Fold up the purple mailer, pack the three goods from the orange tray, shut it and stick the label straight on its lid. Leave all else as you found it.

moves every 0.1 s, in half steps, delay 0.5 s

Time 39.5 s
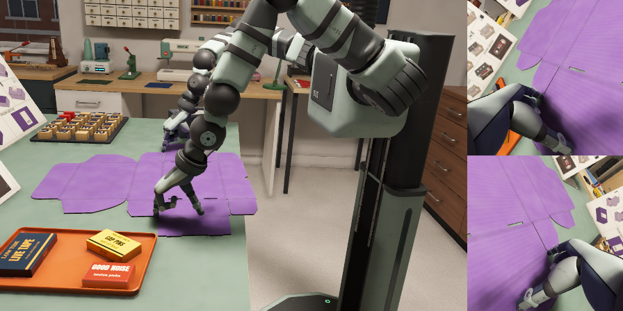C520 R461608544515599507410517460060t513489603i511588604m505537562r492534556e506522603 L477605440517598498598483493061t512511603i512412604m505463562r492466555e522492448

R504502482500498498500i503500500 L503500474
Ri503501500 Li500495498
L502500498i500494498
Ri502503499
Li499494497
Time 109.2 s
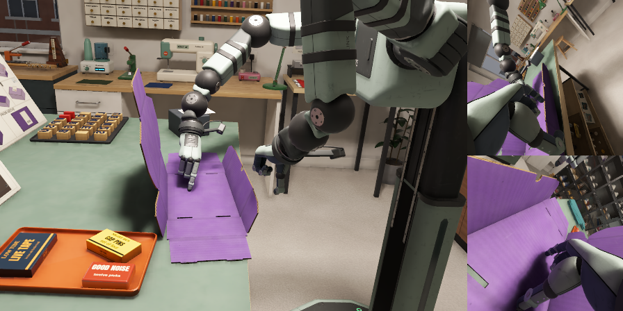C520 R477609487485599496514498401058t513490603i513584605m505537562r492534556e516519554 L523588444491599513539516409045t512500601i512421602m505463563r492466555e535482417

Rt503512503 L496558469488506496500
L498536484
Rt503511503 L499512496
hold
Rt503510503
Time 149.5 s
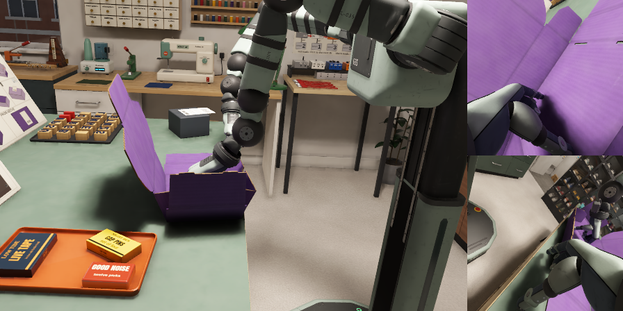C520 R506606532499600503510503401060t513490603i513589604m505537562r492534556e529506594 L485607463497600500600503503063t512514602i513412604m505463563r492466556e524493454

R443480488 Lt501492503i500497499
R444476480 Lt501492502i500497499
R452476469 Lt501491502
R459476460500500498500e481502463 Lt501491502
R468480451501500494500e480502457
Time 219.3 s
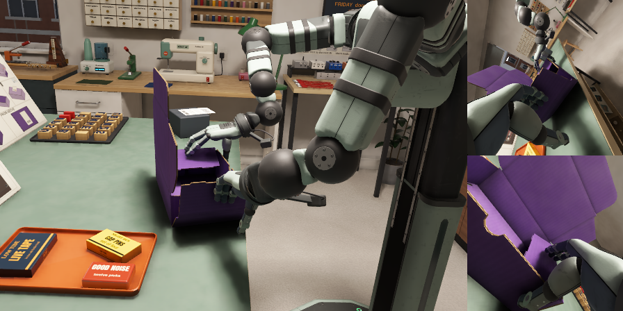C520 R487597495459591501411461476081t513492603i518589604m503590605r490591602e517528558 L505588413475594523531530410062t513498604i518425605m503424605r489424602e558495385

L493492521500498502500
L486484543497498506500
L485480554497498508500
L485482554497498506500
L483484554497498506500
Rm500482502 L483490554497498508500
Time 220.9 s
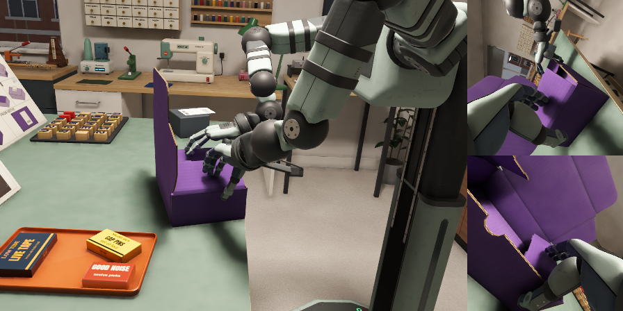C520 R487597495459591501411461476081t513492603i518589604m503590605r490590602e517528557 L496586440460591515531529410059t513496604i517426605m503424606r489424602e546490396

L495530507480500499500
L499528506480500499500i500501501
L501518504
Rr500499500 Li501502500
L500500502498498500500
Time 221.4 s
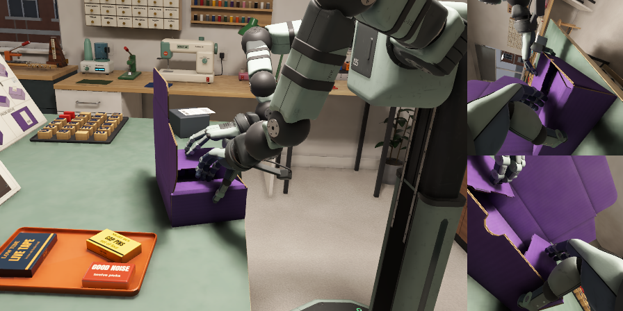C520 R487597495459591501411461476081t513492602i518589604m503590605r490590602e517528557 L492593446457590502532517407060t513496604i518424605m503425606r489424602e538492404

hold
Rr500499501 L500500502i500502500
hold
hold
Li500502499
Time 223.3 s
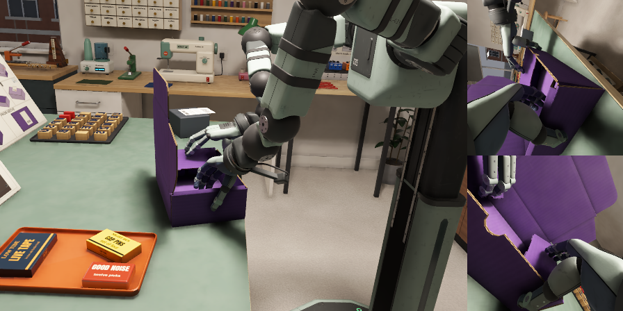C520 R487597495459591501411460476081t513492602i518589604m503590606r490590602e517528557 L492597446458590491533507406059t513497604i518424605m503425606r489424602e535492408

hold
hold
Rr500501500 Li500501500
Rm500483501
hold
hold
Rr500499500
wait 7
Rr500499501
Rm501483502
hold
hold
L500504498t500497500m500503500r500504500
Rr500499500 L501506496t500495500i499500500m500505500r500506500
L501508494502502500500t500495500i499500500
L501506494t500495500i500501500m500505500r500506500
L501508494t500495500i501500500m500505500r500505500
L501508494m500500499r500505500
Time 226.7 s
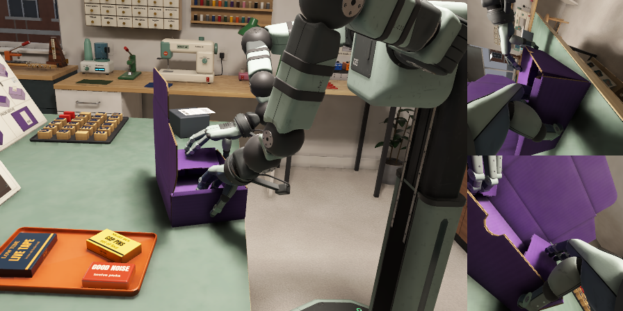C520 R487597495459591501411461476081t513492602i518589604m504590605r490590602e517528557 L492601443457590495532510406045t513484604i518424605m503428606r490435602e536497404

Rm500484502 Lt500497500m500501499r500501500
Lr500501500
L500500500t500497500r500501500
Lm500501500r500501500
Lt499497500m501500500r500501500
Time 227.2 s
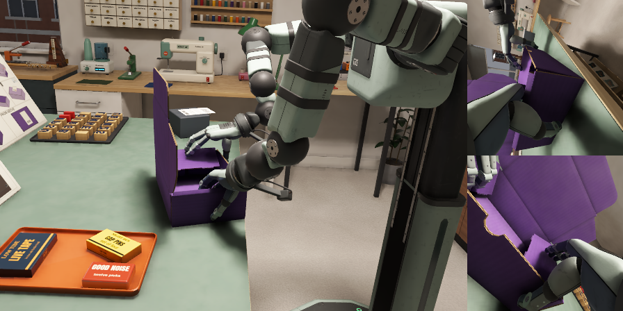C520 R487597495459591501411461476081t513492602i518589604m504590605r489590602e517528557 L493602440456590497532513406041t513480604i518424605m503428606r489432602e538499402

Rr500499501
Lt500498500r500501500
Lt500498500
Lt500498500r500501500
hold
Lt500497500
hold
Lr500501500
Lt500497500
hold
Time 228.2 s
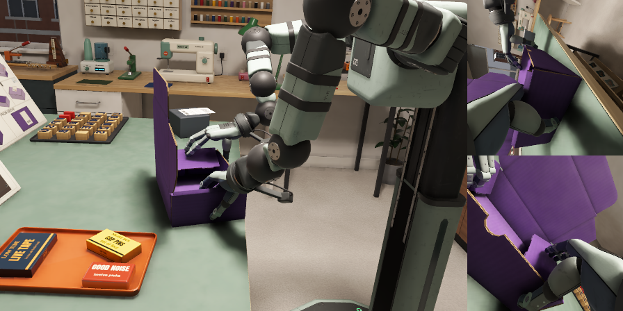C520 R487597495459591501411461476081t513492602i518589604m503590605r489590602e517528557 L493602440456590497532513406035t513473604i518424605m504427605r489430602e538500402

Lt500497500
Lt500497500
Lt500499500
Lt501491496i499507500m500504500r500502500
Rr501498500 Lt502479489i499515499m500508499r500504499
Lt504470482i499521498m500511498r501506499
Lt504473484m500509498
Rm501483503r500499500 Lt504473485i500513498m500507499r500505500
Li500512498r500504500
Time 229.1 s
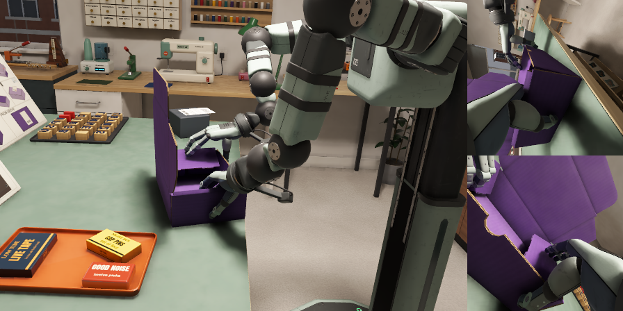C520 R487597495459591501411461476081t513492602i518589604m503590605r489590602e517528557 L493602440456590497532513406031t513469605i518424605m504427605r489430602e538500402

Lt504474486m500506500r500504500
Lt504474485i500512497m500506499r500504499
Rt501501501
Rm501483502r500500501
Rt502501500r500501500 Li499511498r500503500
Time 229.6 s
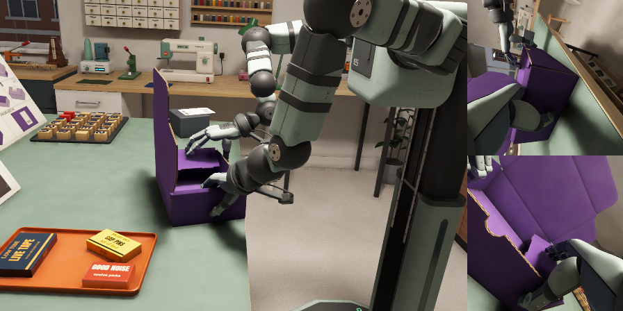C520 R487597495459591502411461476081t513492602i518589604m503590605r490589602e517528558 L494603439457590497533512406012t513461602i518437605m504436604r490436602e538500402

Rt502502500m501484501
hold
hold
Rm502484501 Lr500502499
Rr499500500 Lt504475485
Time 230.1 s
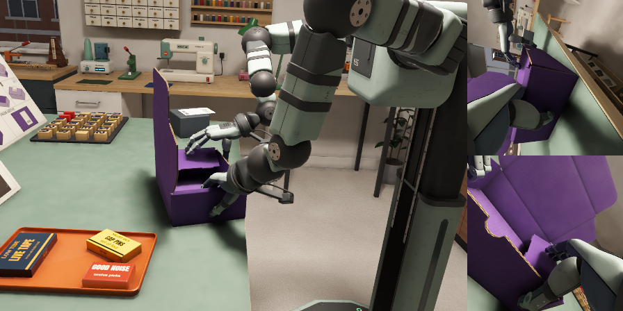C520 R487597495459591502411461476081t513492602i518589604m503590606r490590602e517528558 L494603439457590496533512406011t513461602i518437605m504437604r490437602e538499402

hold
Lr500504499
hold
hold
hold
Rt500501500
Lt504476486
Rr500499501
hold
hold
Rm500484502
hold
Lt503476486
hold
hold
Rr500499500 Lt504476487
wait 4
Rr500499500 Lm500506498
Lr501504499
Lt503477487
hold
hold
hold
Rt501501500 Li500511497
hold
hold
hold
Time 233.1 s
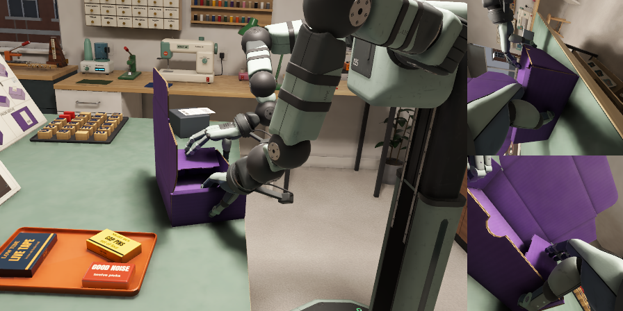C520 R487597495459591502411461476081t513493602i518589604m503590605r489590602e517528558 L493603439457590496533512406011t513461603i518438605m504437604r490437601e538499402

L499500510
L498504514
Rm501485502 L498508512t504475487i499514497m500508498
L499510510
Rm500488502 L499510506i500513497
Rm499490501 Li500512497r500504499
Rm499491501 Lt505475486
Rm499492501
Rm499493501r500501500
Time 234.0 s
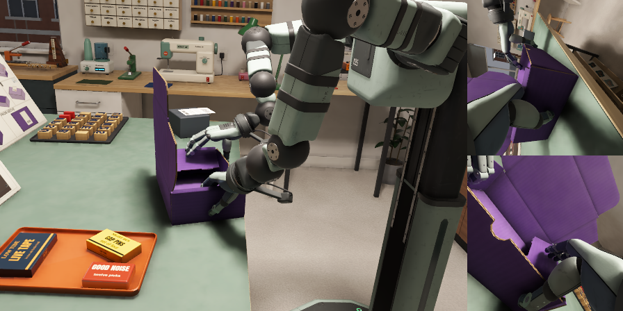C520 R487598495460592502411462476081t513493602i518589604m504586606r489590602e517528557 L493603441456590497533513406009t512460603i518439605m504438604r490438601e537500403

hold
Rm499494500
Rm499495500
Rt502501500m499496500r500499500
hold
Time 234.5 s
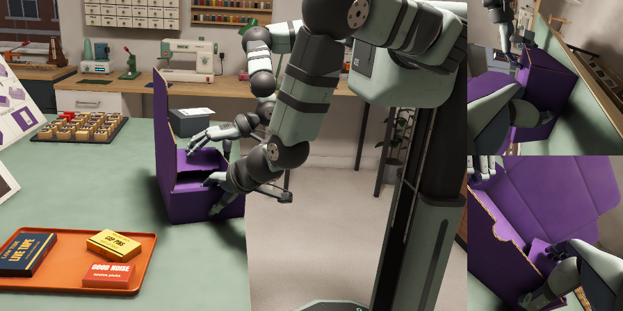C520 R487598495460592502411462476081t513493602i518589604m504585607r489590602e517527557 L493603441456590497533513407009t512460603i518439605m504439604r490438601e537500403

Rm499497500
Rm499498500
Rt501500501m499499501
hold
Rm500500501
Rt499499501r500498501 Lm500507497
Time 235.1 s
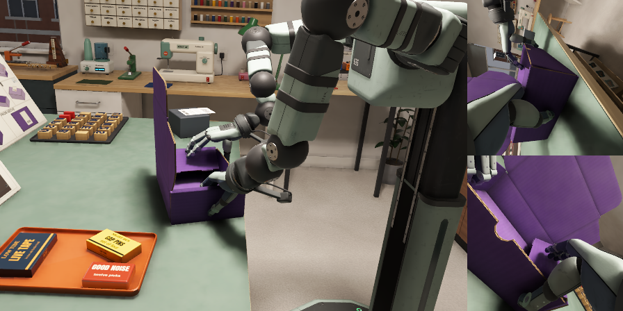C520 R487598495461592502410463476081t514493602i518589604m503586606r489591602e517527557 L493603441456590497533513407008t512460603i518440605m504439604r490438601e537500403

Rt498497501m500501500
Rm499501500
Rt499498500m499501500
Rm499501500
Rm499502500r500497501 Lt505478488i499510497m500506498
L502512502t505482492i500507498m500504499r500503500
L502516502t504485494i500505499m500503499r500502500
Rm499501499 L502520502t504487494i500503499m500502499
Rr500496501 L502524502t503484492i500504499m500501500
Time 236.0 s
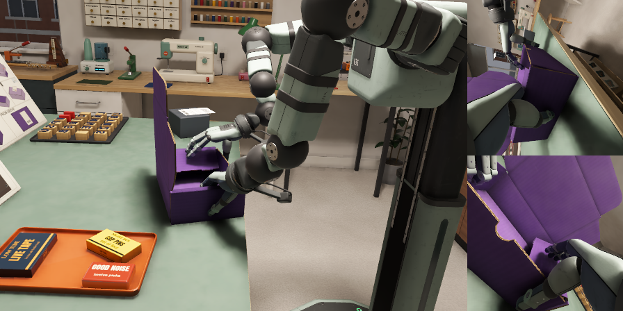C520 R487598495461592502410463476081t513489603i518589604m504588606r490591602e517528557 L493603441457590497533513407008t512460603i518440605m504439604r490438601e537500403

L502526502t503485493i500503499r500501500
Rm499499500 L502530500
L502532500t503486494i500502500m500501500
Rr500495502 L502536500
Rm499498501 L502536500498502502500t503487494i500501500
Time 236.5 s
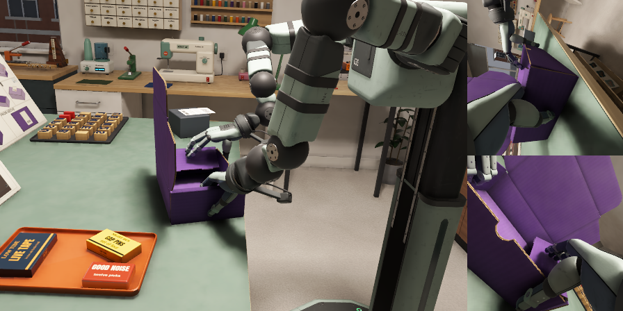C520 R487598495461592502410463476081t513489603i518589604m503590605r490592602e517528557 L493603441456590498533514407010t512461604i518439605m504439604r490438601e537501403

Rr500494502 Lt503487495
hold
Rm500498501
Lt504488496
Lt502495498
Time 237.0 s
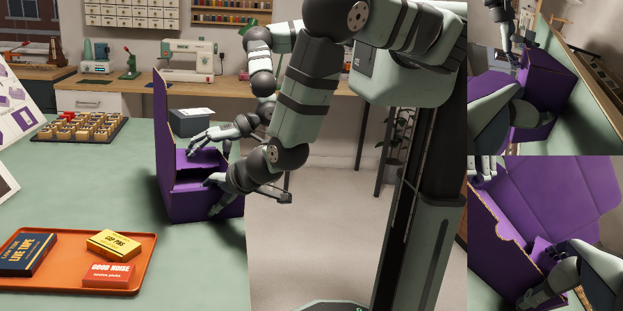C520 R488598495461592502410463476081t513489603i518589604m503591605r489592602e517527557 L493604441457590498534514407010t510462604i518441605m504439604r490438601e537502403

Rr500495501 L503532496t500501500i500499500
Rm501498500 Lm500499500r500499500
Lm500498500r500498500
Lt500500499i500498500
Rr501495501 Lt500501499i500497500m500497500r500497500
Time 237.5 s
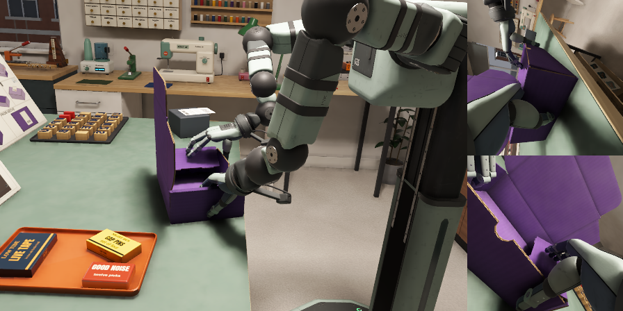C520 R487598495461592502410462476081t513489603i518589604m503590606r489590602e517528557 L493604442457590499534515407010t510463604i518441604m504439604r490439601e536502403

Lt500503499i500496500m500496500r500496500
Lt501503500i500498500m500498500r500498500
Li500500501
Rm499500500 Lt501504500i500501500m500501500r500501500
Rr500496502 Lt502508501m500501501r500502500
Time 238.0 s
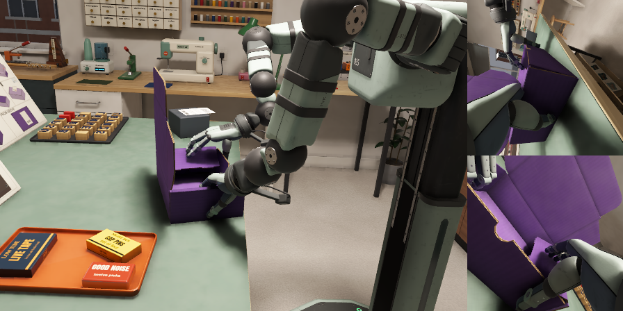C520 R487598495461592502410462476081t513489603i518589604m504589605r489590602e517528557 L493604442457590500533516407016t509466604i518438604m504437604r490437601e536503403

Lt502511501i500501500m500502501
R500506502 Li500501501r500503501
Li500502501m500502500
Li500503500m500503500r500503500
Rr500496501 Li500503500m500503500r500503500
Rm501500500 L505522491m500503500r500503500
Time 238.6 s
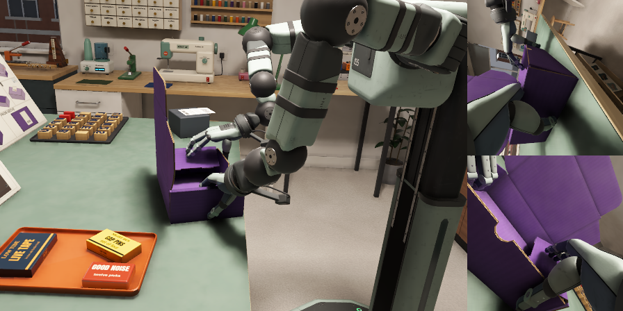C520 R487598495461592502410462476081t513489603i518589604m503589605r490590602e517528557 L492604442457590501533516407024t511473604i518437605m504435605r490435602e537503403

L505512491m500502500e505506493
L505510493
Rr500496501
Lm500501500
Lm500502500
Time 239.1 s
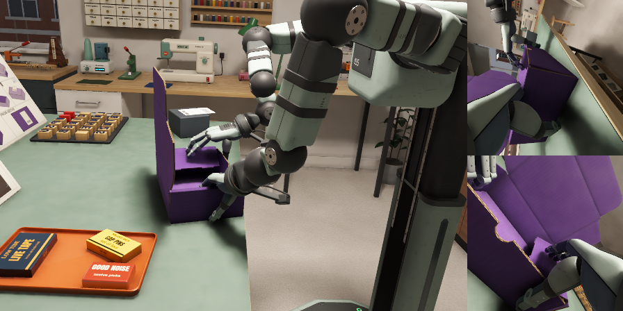C520 R487598495461592502410462476081t513489603i518589604m503589605r490590602e517528557 L493604442457590500533516407027t512480605i518440605m504440605r490440602e537502403

R502504502t500501500i500499500m499499500 Lt501501500m500501500
R507488505495504491500t500504501i500496501m499495500r499495500 Lt501505500i500496500m500497500r499497499
R513466510488506484500t500508501i500493501m499492500r500492500 L505512495t500508500i500493500m499492500r499494499
R517450522488506482500t500509501i500492501m500489500r500490500 Lt500510500i500490500m499488500r500492499
R516444534490506487500m500488500r500495500e497472522 Lm500492500r500492500
R512446548t499505500i500494500m500495500r500495500e487420518
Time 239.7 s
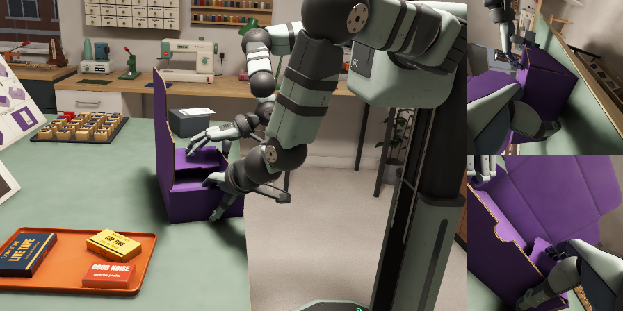C520 R487598495461592502410462476081t513489603i518589604m504589605r490590602e517529558 L493604442457590499533514407027t512480605i518441606m504440605r490440603e537502402

R504448559t499505500i500495500m500496500r500496500e493406535
R494458572500496498500t500502500i500498500m500499500e516430593 Lm500501500
R485468581500486498500t501512501i500495501m500495500
R482478574500476498500t500501500i500499500m500499500r499500500 L504514499
R485482554500470500500t500504500i500498500m500499500r500499500
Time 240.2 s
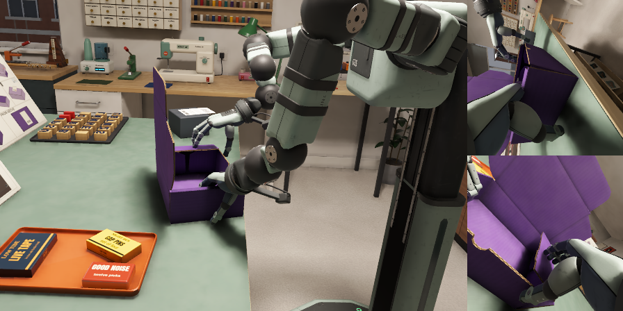C520 R490588500471595495406470483068t513499605i517581605m503578605r490580602e517525565 L492604442456590498533514407047t512490605i518431606m503430606r489431602e537502402

R487486539500464502500t500496499m500502500
R485488534500462502500e564492577
R481490538499454504500e560492565
R474492541499442504500
R471494538501432506500
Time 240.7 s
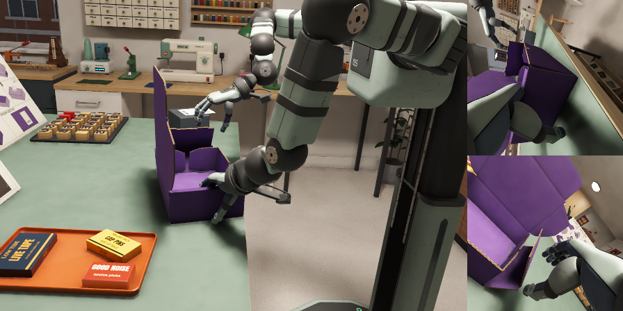C520 R488580519473596492408472473055t513507605i517575606m503574605r489576602e529513596 L492604442456590498533514407048t513491605i518430606m503430606r489430602e538502402

R468496528501428508500
R468500514501428508500
R467502504501428508500
R468502498501428510500
R466502495503428510500 L505516495
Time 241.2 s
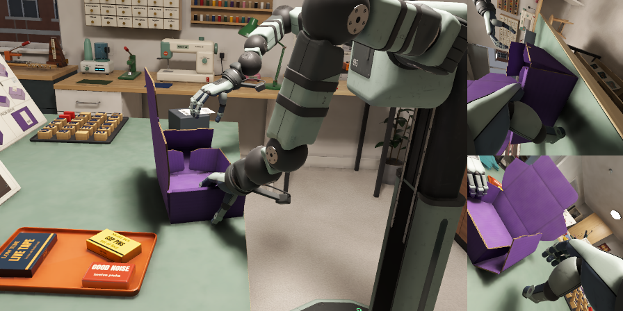C520 R483577528477596482428471437059t513503604i517575606m503575605r490575602e544512611 L493604442456590499533515407048t513491605i518430606m503430606r489430602e538502401

R466502495503428510500
R465502493503430510500
R474502495501448508500
R490498497499474504500
hold
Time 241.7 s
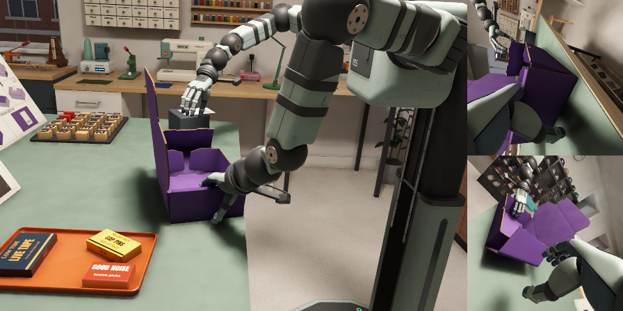C520 R474578531485594470484468407059t513503604i517575606m503576605r490575602e534510602 L493604442456590499533515407048t513491605i518430606m503430606r489430602e538502401

hold
hold
hold
hold
R502500498
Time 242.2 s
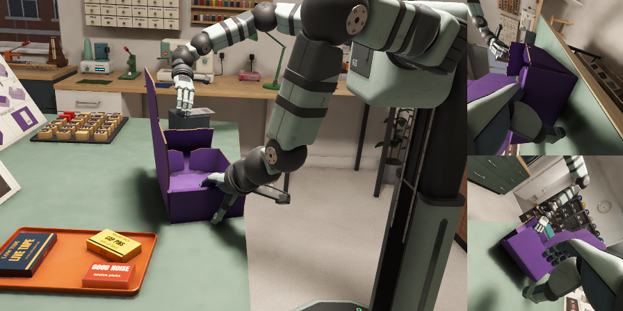C520 R468578530493594466528469409059t513503604i517575606m503576605r490575602e524510587 L493604442456590499533515407048t513491605i518430606m503430606r489430602e538502401

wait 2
L505514495m500501500r500501500
L503510496t500497500i500503500m500504500r500504500
L502506500496502501500t500496500i500505500m500505500r500505500
L502502502t500496500m500500499r500505500
L499500504t500496500i500505500m500499500r500505500
L499496506498502502500t500496500i500501500r500505500
L499492506t500496500m500499500r501500500
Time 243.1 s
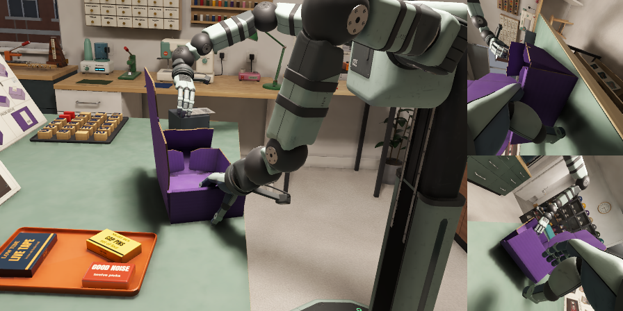C520 R468578530493594466528469409059t513503604i517575606m503576605r490575602e524510588 L493604442457590499533515407048t513491605i518430606m503430606r489430602e538502402

L501494504t500496500r500498500
R504500501 Lt500496500
Lt500495500
Lt500495500
Lt500495500
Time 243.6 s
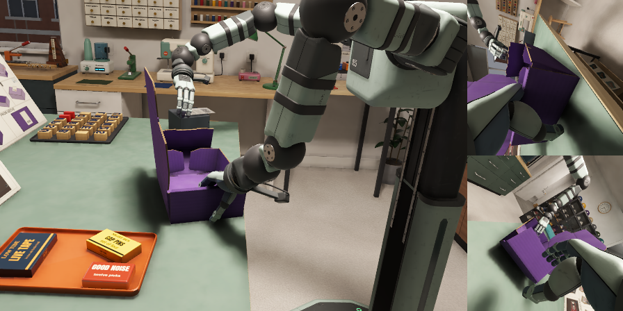C520 R468578530493594466528469409059t513503604i517575606m503576605r490575602e524510588 L492603443456590499531514406040t513485605i518435606m503431606r489437602e537500402

Lt500495500
Lt500496500
Lt500496500
Lt500496500
Lt500494498i500504499m500502500r500501500
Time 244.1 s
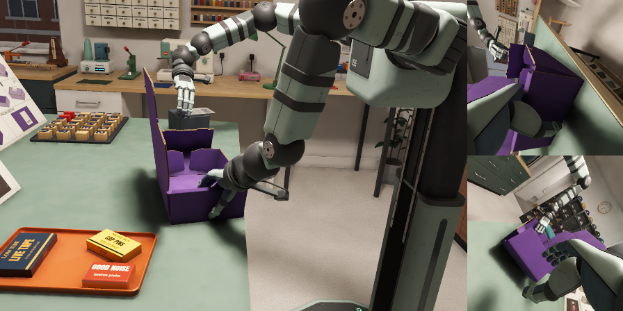C520 R468578530493594466528469409059t513503604i517575606m503576605r490575602e525510588 L492603443456590498531513406034t513479605i518434606m503431605r489434602e537500403

Lt501482493i500512498m500506499r500502500
Lt503471486i499519496m500510498r500504500
Lt504472485i499519495m500509498r500505499
Lt503478488i499517495m500508498r500505499
Lt503484492i500516495m500506499r501505499
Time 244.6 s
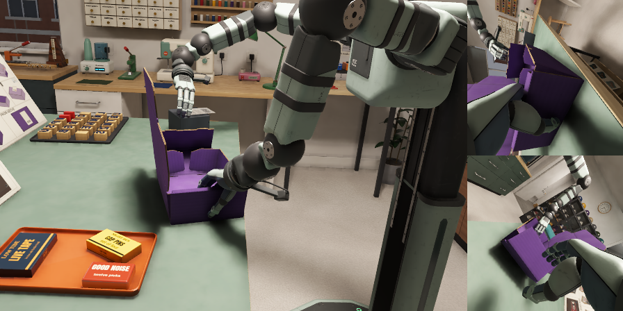C520 R468578530493594466528469409059t513503604i517575606m503576605r490575602e525510588 L492603443456590498531513406029t513474605i518434606m503431605r489434602e537500403

Lt503483492
Lt503482491i500516495m500505499
Lt503480489i499516494m500506498r500504500
Li498517494
L504498501m501507498r500504499
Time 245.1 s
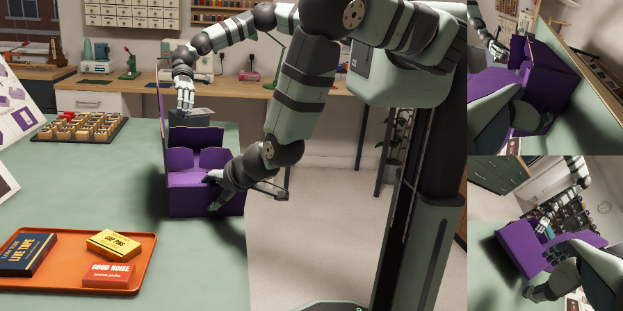C520 R468578530493594466528469409059t513503604i517575606m503576605r490575602e525510588 L492603443456590498531513406005t513460600i517444604m503441603r489438602e537500403

Lr500505499
hold
hold
Lt503484493i501513496m500504499
L502500500t503488495i501510497m500503499r500503499
L502502500t502491496i501509497m500502499
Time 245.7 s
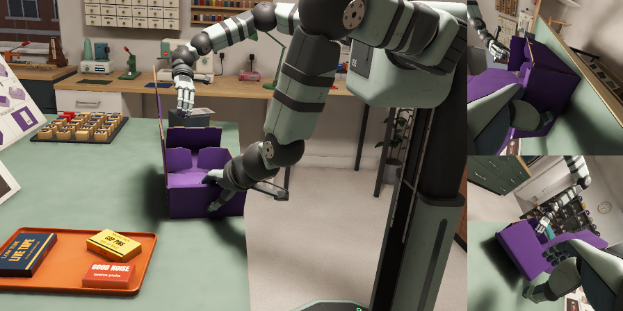C520 R468578530493594466528469409059t513503604i517575606m503576605r490575602e525510588 L492603443456590498531513406004t513460601i517445604m503442604r490440602e537500403

L502502500t501493497r500502499
L502504500t501494497i499508497m500501499
L502508500t501495498i499507498
L502512498r500501500
L502514498t501495499i500506499
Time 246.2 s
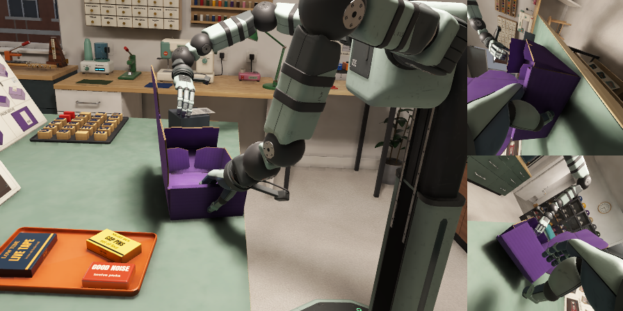C520 R468578530493594466528469409059t513503604i517575606m503576605r490575602e525510588 L492603443456590498531513406005t513461602i518445605m504442604r489440602e537500403

L504518499
L504520499
L504522497t502493498m500501501
L504526497t502490496i500504499
L504528497
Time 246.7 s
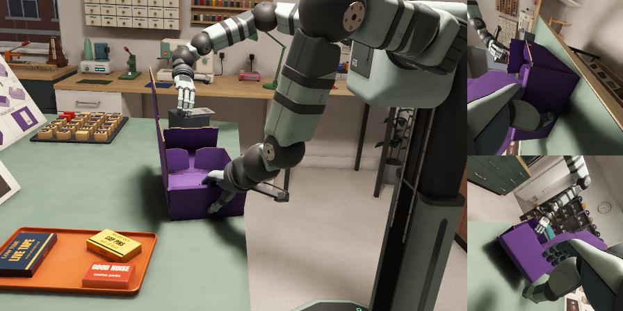C520 R468578530492594466528469409059t513503604i517575606m503576605r490575602e524510588 L492604443456590499531514406006t513462602i517445604m504442603r489441601e537501403

L505530495
L503532494
hold
hold
Lt502492497i500503499
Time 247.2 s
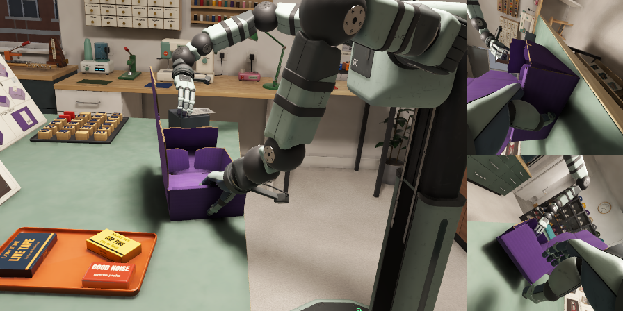C520 R468578530492594466528469409059t513503604i517575606m503576605r490575602e524510587 L492604444456590500531515406006t512463603i518446604m504443604r489441602e537503403

L505530495t501497499i500501500
Lt500501500i500499500
Lm500499500r500499500
L503528494i500499500m500498500r500498500
Lt501500500i500498500
